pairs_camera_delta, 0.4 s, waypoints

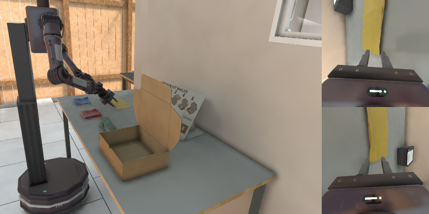R -362 -31 1780, 43 46 78, 64 -76 10, 34. L -475 -102 1956, 68 63 38, -64 76 -11, 34. Base. Camera 1461, 6 -94 -34

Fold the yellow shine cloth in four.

R: position x=+22 y=-28 z=-26 rotation rx=-6.7 ry=-4.3 rz=+10.6 grip=+9 | L: position x=-2 y=-44 z=+11 rotation rx=-6.6 ry=-4.0 rz=+10.7 grip=+9 | base forward=+0 left=+0 turn_left=+0.0
